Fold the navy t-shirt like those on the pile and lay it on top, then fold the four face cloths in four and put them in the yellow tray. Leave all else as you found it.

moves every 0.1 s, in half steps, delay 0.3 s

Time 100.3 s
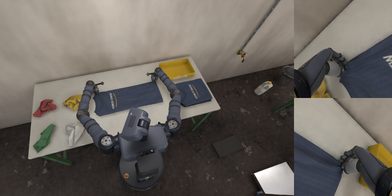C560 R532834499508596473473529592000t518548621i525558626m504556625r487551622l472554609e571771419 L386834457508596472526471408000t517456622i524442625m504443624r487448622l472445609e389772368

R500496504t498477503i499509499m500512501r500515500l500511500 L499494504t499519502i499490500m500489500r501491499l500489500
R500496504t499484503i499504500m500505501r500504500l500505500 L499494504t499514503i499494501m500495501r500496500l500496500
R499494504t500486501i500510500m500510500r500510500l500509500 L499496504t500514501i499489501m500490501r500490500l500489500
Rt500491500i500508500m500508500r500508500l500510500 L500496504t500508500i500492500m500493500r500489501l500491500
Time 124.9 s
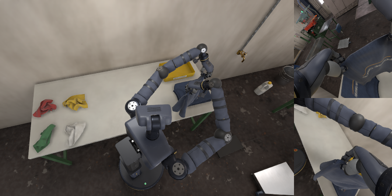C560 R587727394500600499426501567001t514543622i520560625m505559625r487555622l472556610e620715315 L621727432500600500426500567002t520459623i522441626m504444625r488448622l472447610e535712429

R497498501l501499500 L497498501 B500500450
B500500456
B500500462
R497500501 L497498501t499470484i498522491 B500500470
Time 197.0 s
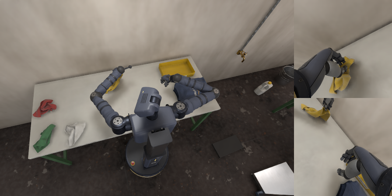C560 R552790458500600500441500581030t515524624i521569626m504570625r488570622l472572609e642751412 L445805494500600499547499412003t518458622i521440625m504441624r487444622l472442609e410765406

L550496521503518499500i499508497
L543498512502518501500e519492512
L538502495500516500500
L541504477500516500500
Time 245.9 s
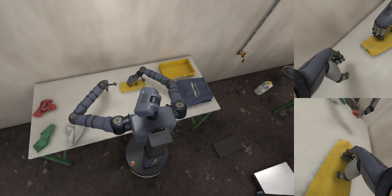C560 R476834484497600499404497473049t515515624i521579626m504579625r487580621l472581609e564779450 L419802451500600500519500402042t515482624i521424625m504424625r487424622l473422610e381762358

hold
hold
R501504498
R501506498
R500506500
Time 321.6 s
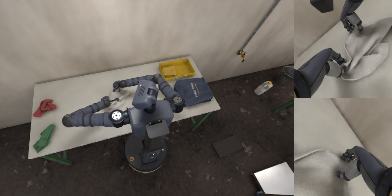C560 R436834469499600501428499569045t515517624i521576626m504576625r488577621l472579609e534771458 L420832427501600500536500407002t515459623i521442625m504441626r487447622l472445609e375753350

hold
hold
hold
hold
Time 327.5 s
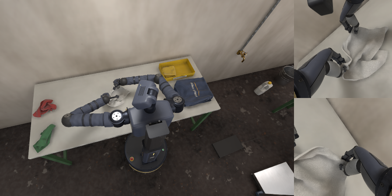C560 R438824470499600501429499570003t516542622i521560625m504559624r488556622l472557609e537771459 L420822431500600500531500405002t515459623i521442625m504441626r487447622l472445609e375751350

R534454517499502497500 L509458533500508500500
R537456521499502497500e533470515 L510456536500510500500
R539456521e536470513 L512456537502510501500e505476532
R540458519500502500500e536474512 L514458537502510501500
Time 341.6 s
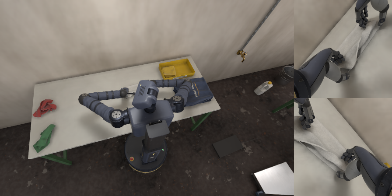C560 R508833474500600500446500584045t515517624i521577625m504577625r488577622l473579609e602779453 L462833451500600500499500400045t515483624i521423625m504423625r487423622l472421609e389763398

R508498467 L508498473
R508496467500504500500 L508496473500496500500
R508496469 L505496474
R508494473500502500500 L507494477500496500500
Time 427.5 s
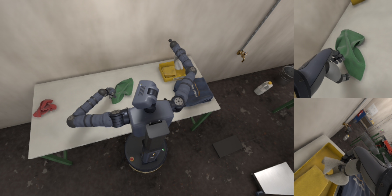C560 R596783540508600494592495538007t517537624i521559626m504558625r487553622l472554610e602744459 L429822442500600498467498406049t514485624i521421625m504421625r487421622l472419609e377766354

hold
hold
hold
hold
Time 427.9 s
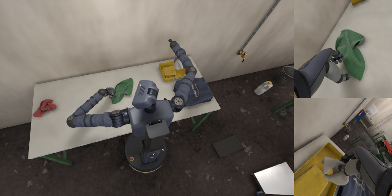C560 R596783540508600494592495538007t517537624i521559626m504558625r487553622l472554610e602744459 L429822442500600498467498406049t515485624i521421625m504421625r487421622l472419609e377766354

hold
hold
hold
R489500496
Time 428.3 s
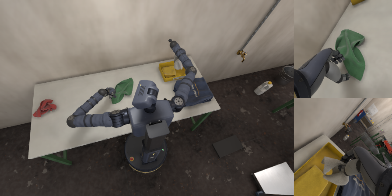C560 R596783540508600494592495538007t517537624i521559626m504558625r487553622l472554610e602744459 L429822442500600498467498406049t515485624i521421625m504421625r487421622l472419609e377766354

R477498493497498501500
R463498490
R452496486497498501500e488492504
R442498482
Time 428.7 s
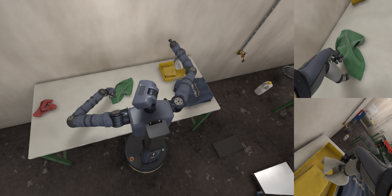C560 R595783539508600494592495538007t517537624i521559626m504558625r487553622l472554610e602744459 L429822442500600498467498406049t514485624i521421625m504421625r487421622l472419609e377766354

R441496482497498501500
R438498483497496503500
R438500483
R436500482497496501500
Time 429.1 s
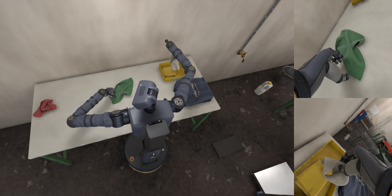C560 R585782536507599493592496539007t517537624i521559626m504558625r487553622l472554610e599743460 L429822442500600498467498406049t515485624i521421625m504421625r487421622l472419609e377766354

R438498483497496501500e472496511
R438498483497496501500e474484507
R438500483497498503500e470470506
R439500481e468468505
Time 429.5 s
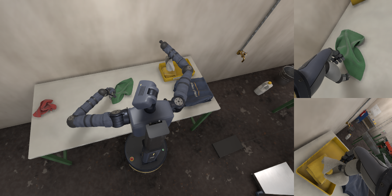C560 R571782533506599491591498542007t517537624i521559626m504558625r487553622l472554610e594743462 L429822442500600498467498406049t514485624i521421625m504421625r487421622l472419609e377766354

R439498481497500501500e464470505
R434504481497502501500e455472506
R431510480498504499500e447472505
R432514481498506499500e443474504
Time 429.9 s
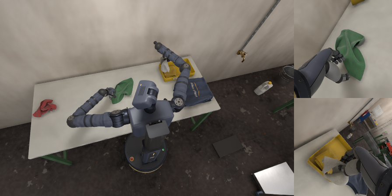C560 R558782529505599489590500543007t517537624i521559626m504558625r487553622l472554610e587738464 L429822442500600498467498406049t515485624i521421625m504421625r487421622l472419609e377766354

R440520484498508499500e445482503
R456530487498510499500e452494503
R471540491499512502500e464504504
R482554495499514502500e473518505
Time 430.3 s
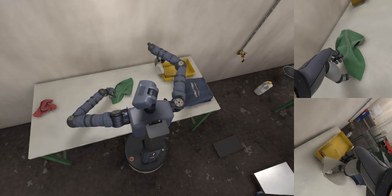C560 R543784524506599488591500541007t517537624i521559626m504558625r487553622l472554610e576732465 L429822442500600498467498406049t515485624i521421625m504421625r487421622l472419609e377766354

R493560497500514500500
R507548503499510502500
R525528507500504504500t501517494
R549514512500500506500
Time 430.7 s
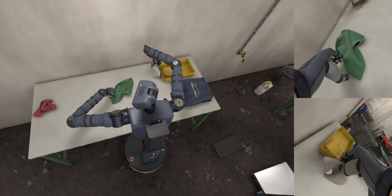C560 R535793522504599487595500532007t516536624i521559626m504558625r487553622l472554610e567733466 L429822442500600498467498406049t514485624i521421625m504421625r487421622l472419609e377766354

R566512517500500506500
R576512520500500506500
R577512523500500506500e552500492
R571514521502500507500
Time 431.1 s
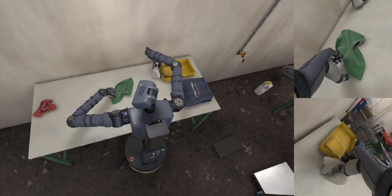C560 R540801524501599486596503528007t516536624i521558626m504558625r487553622l472554610e571737466 L429822442500600498467498406049t515485624i521421625m504421625r487421622l472419609e377766354

R565518516502500507500
R561524515501500509500
R558528516503500510500
R558532516505502510500
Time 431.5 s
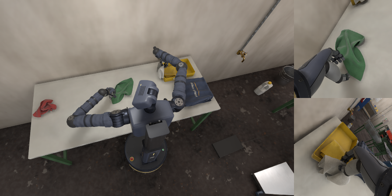C560 R556804528496599487596507528007t516536624i521558626m504558625r487553622l472554610e583738465 L429822442500600498467498406049t514485624i521421625m504421625r487421622l472419609e377766354

R554534514503502510500
R550532515503500510500
R543530512501500509500
R533522508502500507500
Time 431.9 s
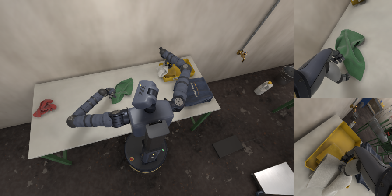C560 R569810532489599488595514528007t516536624i521558626m504558625r487553622l472554610e592742463 L429822442500600498467498406049t515485624i521421625m504421625r487421622l472419609e377766354

R524516505500502504500
R512508502501500503500
hold
hold
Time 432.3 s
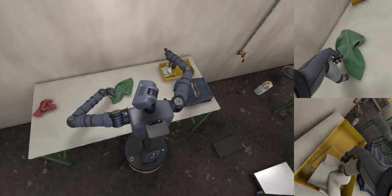C560 R578816535483598489594520528007t516536624i521558625m504558625r487553622l472554610e597746461 L429822442500600498467498406049t514485624i521421625m504421625r487421622l472419609e377766354

hold
R504504501499502502500
R507508503
R514512503500500504500
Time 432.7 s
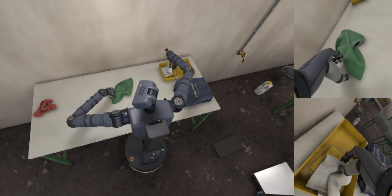C560 R580817535482598489594521528007t516536624i521558625m504558625r487552622l472554610e598747461 L429822442500600498467498406049t515485624i521421625m504421625r487421622l472419609e377766354

R518514505502500505500
R522518504502502505500
R521520506502502505500
R521522506502502505500
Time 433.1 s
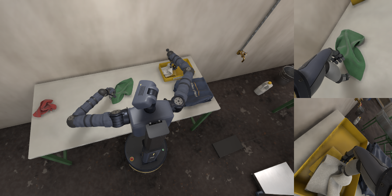C560 R582819536479597490593523527007t516536624i521558625m504558625r487552622l472554610e598748461 L429822442500600498467498406049t514485624i521421625m504421625r487421622l472419609e377766354

R521520506502500507500
R521518506
R520518503500500504500
R514514503
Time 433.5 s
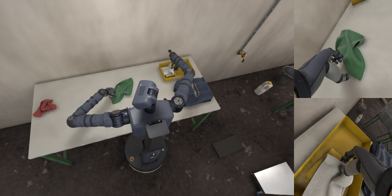C560 R586824537475596491593526526007t516536624i521558625m504558625r487552622l472554610e600751460 L429822442500600498467498406049t514485624i521421625m504421625r487421622l472419609e377766354

R509508504501502503500
R504506501
hold
hold
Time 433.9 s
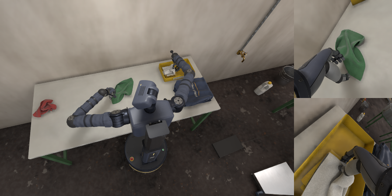C560 R590827538472596491592529527007t516536624i521558626m504558625r487553622l472554610e601753459 L429822442500600498467498406049t514485624i521421625m504421625r487421622l472419609e377766354

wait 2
R504498501501500496500
R506498500500500494500t500514495i500492497m500497499r500501500l500501500
R506498500500500494500t499504498i500498499m500501500r500506500l500506500
R506498502502498494500t499497500i500502500m500503501r500508499l500507500
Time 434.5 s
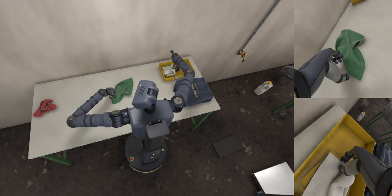C560 R590828538472596492592530526007t516536624i521558626m504558625r487553622l472554610e601754459 L429822442500600498467498406049t515485624i521421625m504421625r487421622l472419609e377766354

R506498502503498493500t499491500i500508500m500509500r501511500l500510500
R506498500503500493500t499495500i500504499m500504500r500506500
R504498500502500494500t499488499i500512499m500511499r500510500l501509500
R504496500502500494500t499494500i500503500m500503500r500504500l501505500
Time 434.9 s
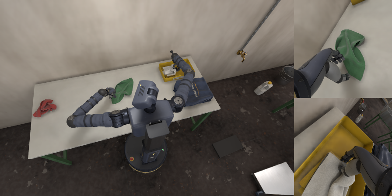C560 R591827538476597493593525527011t516534624i521560626m504560625r487557622l472559610e601753459 L429822442500600498467498406049t514485624i521421625m504421625r487421622l472419609e377766354

R506496502500500494500t500487500i500510500m500509500r500510500l501511500
R506498502500500494500t500494500i500505500r500508500l500509500
R502500501501500496500i500505500
Rm500502500
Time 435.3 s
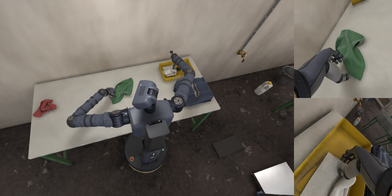C560 R593827538481598494594520527031t515524624i521570625m504570625r487568622l473569610e602753459 L429822442500600498467498406049t515485624i521421625m504421625r487421622l472419609e377766354

hold
R500498500
hold
hold
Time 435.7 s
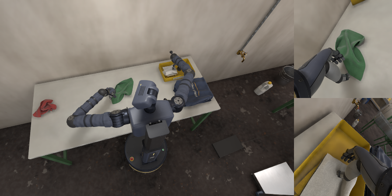C560 R594827539484599495595517527042t515518624i521575625m504575625r487576622l473578610e601752460 L429822442500600498467498406049t514485624i521421625m504421625r487421622l472419609e377766354

hold
hold
hold
hold
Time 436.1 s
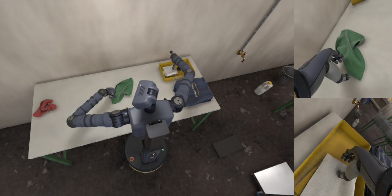C560 R594826539484599495595517527043t515518624i521575625m504575625r487576622l473578610e601752460 L429822442500600498467498406049t515485624i521421625m504421625r487421622l472419609e377766354

R500492500501500498500
R500482500
R498472499501500496500e502480501
R496468499502500494500
R491470496503500493500
R483476494503500493500
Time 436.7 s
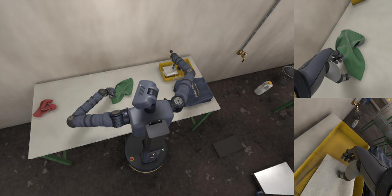C560 R594824539485599495595516527043t515518624i521575625m504575625r487576622l473578610e601751459 L429822442500600498467498406049t515485624i521421625m504421625r487421622l472419609e377766354

R473476492500500494500
R464478488500500494500
R456484486502500494500
R454490485502500494500
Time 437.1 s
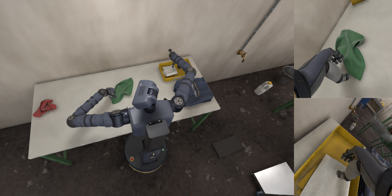C560 R591818538490599498596510528043t515518624i521575625m504575625r487576622l473578610e602747459 L429822442500600498467498406049t514485624i521421625m504421625r487421622l472419609e377766354

R463494486
R472498489499500497500e488492504
R485500494e491490501
hold
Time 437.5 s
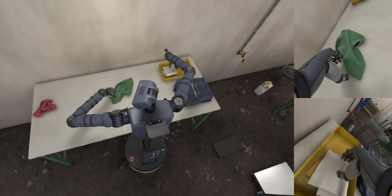C560 R582814535494600499596506528043t515518624i521575625m504575625r487576622l473578610e600745460 L429822442500600498467498406049t515485624i521421625m504421625r487421622l472419609e377766354

R500500500500500500500
hold
Rt500499500i500502500m500502500r500501500l500502500
R498506499
